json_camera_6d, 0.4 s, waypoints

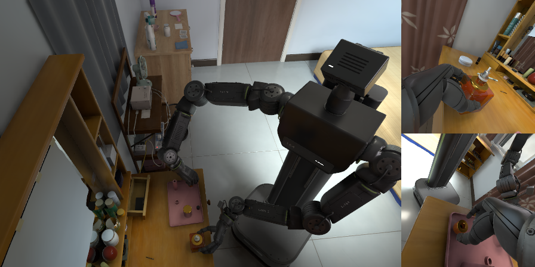R -48 225 1154, 0 65 76, 93 28 -23, 25, tips 13 13 105, 13 65 105, 6 37 62, -9 34 55, -18 32 50. L 0 426 968, -90 36 23, -13 -74 66, 52, tips 13 -10 105, 17 -75 107, 4 -74 106, -10 -75 102, -23 -72 92. Base. Camera 1805, 0 -66 -75
{"right": {"position": [-0.048, 0.225, 1.154], "rotation": [0.359, -0.708, 0.608, 0.933, 0.276, -0.230], "gripper": 0.025, "thumb": [0.013, 0.013, 0.105], "index": [0.013, 0.065, 0.105], "middle": [0.006, 0.037, 0.062], "ring": [-0.009, 0.034, 0.055], "little": [-0.018, 0.032, 0.050]}, "left": {"position": [0.000, 0.426, 0.968], "rotation": [-0.408, -0.565, -0.717, -0.129, -0.742, 0.657], "gripper": 0.052, "thumb": [0.013, -0.010, 0.105], "index": [0.017, -0.075, 0.107], "middle": [0.004, -0.074, 0.106], "ring": [-0.010, -0.075, 0.102], "little": [-0.023, -0.072, 0.092]}, "base": [0.000, 0.000, 0.000]}

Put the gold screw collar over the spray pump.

{"right": {"position": [-0.048, 0.235, 1.163], "rotation": [0.371, -0.705, 0.604, 0.929, 0.283, -0.239], "gripper": 0.017, "thumb": [0.013, 0.020, 0.105], "index": [0.013, 0.060, 0.105], "middle": [0.006, 0.037, 0.062], "ring": [-0.009, 0.034, 0.055], "little": [-0.018, 0.032, 0.050]}, "left": {"position": [0.000, 0.428, 0.969], "rotation": [-0.409, -0.565, -0.717, -0.129, -0.742, 0.658], "gripper": 0.037, "thumb": [0.012, -0.051, 0.091], "index": [0.017, -0.063, 0.107], "middle": [0.004, -0.053, 0.102], "ring": [-0.009, -0.068, 0.102], "little": [-0.024, -0.073, 0.092]}, "base": [0.000, 0.000, 0.000]}
